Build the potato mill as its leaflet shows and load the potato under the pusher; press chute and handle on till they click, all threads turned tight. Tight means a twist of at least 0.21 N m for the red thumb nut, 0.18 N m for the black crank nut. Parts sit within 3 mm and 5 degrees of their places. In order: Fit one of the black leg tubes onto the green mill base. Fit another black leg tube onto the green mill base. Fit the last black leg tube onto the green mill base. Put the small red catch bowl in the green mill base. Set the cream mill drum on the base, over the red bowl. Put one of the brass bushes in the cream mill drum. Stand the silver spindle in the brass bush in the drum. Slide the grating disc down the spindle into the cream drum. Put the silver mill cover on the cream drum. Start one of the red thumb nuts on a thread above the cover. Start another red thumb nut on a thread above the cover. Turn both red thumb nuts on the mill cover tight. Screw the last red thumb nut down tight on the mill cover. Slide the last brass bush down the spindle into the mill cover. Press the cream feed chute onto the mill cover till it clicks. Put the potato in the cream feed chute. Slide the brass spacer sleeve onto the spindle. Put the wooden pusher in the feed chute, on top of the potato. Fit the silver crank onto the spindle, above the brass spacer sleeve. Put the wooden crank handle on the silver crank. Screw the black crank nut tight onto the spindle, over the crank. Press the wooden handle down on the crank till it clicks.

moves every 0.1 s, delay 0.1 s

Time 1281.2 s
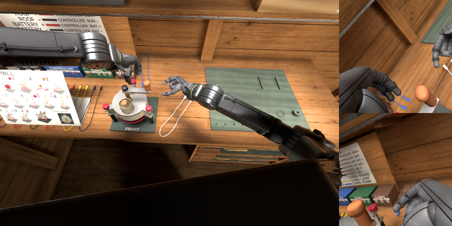C560 R496622343413550503503500600027t513512605i513566605m505537562r491534555l482533549e595603275 L463606344500600501461501408045t512490604i520432606m505432605r491466556l482467550e396534282

R541496478 L456496483
R531500484 L467500487
R522502489 L477502491
R513503493 L487503495
L494501497
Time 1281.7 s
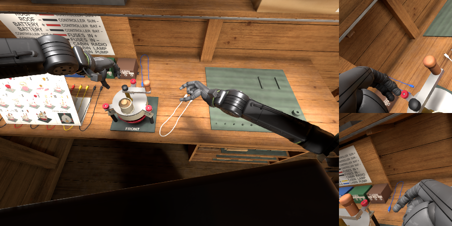C560 R513621335413550502503500600027t513512605i513566605m505537562r491534555l482533549e610593266 L446604338500600501461501408045t512490604i520432606m505432605r491466556l482467550e384535268

R502500498
hold
hold
hold
hold
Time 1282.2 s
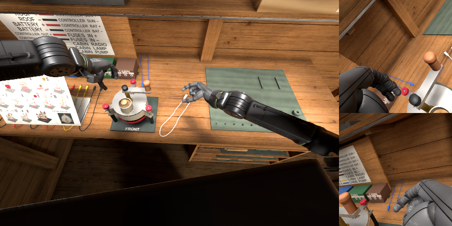C560 R514621335413550502503500600027t513512605i513566605m505537562r491534555l482533549e611592265 L445605338500600500462500408045t512490604i520432606m505432605r491466556l482467550e384535268

hold
hold
hold
hold
hold
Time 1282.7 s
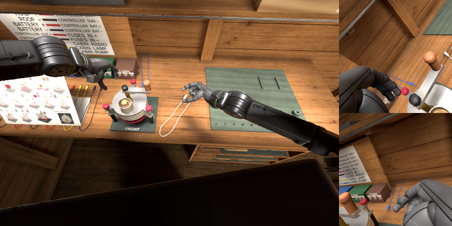C560 R514621335413550502503500600027t513512605i513566605m505537562r491534555l482533549e611592265 L445605338500600500462500408045t512490604i520432606m505432605r491466556l482467550e384535268

done
